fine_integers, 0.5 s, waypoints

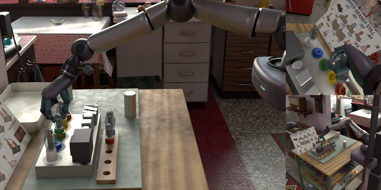R 793 -24 135, -1 2 -100, 85 52 0, 19, tips 15 29 124, 24 63 125, 5 62 125, -10 43 56, -22 42 51. Base. Camera 509 1150 703, 0 -92 -39, -100 0 -1
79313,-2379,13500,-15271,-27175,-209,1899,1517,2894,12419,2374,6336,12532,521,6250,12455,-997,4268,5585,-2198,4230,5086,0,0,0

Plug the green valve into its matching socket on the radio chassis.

79132,-2414,15794,-15043,-27311,-220,2657,1537,2376,12453,2422,6798,12552,511,6694,12489,-1044,4218,5644,-2162,4231,5073,-4,-8,2
